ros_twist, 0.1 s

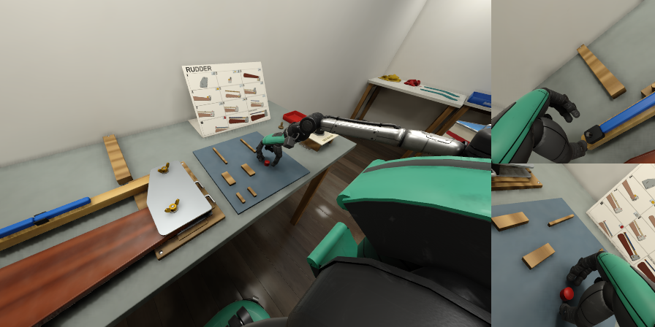R 420 -451 30, 0 -1 -100, 97 25 0, 37, tips 15 21 124, 24 73 126, 7 72 125, -10 40 66, -21 39 59. L 561 574 115, 0 -1 -100, -100 -1 0, 37, tips 15 -21 125, 24 -72 126, 7 -73 125, -10 -40 66, -22 -39 59. Base. Head -39 36. Camera 124 -56 438, 54 -51 -67, -63 -77 8

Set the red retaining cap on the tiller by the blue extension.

right_twist: {linear: {x: 0.001, y: 0.002, z: -0.011}, angular: {x: 0.00, y: 0.00, z: 0.00}}
right_gripper: {position: 0.037}
right_thumb: {thumb_x: 0.000, thumb_y: 0.000, thumb_z: 0.000}
right_index: {index_x: 0.000, index_y: 0.000, index_z: 0.000}
right_middle: {middle_x: 0.000, middle_y: 0.000, middle_z: 0.000}
right_ring: {ring_x: 0.000, ring_y: 0.000, ring_z: 0.000}
right_little: {little_x: 0.000, little_y: 0.000, little_z: 0.000}
left_twist: {linear: {x: 0.000, y: 0.000, z: 0.000}, angular: {x: 0.00, y: 0.00, z: 0.00}}
left_gripper: {position: 0.037}
left_thumb: {thumb_x: 0.000, thumb_y: 0.000, thumb_z: 0.000}
left_index: {index_x: 0.000, index_y: 0.000, index_z: 0.000}
left_middle: {middle_x: 0.000, middle_y: 0.000, middle_z: 0.000}
left_ring: {ring_x: 0.000, ring_y: 0.000, ring_z: 0.000}
left_little: {little_x: 0.000, little_y: 0.000, little_z: 0.000}
cmd_vel: {linear: {x: 0.000, y: 0.000}, angular: {z: 0.00}}
head: {pan: 0.00, tilt: 0.00}
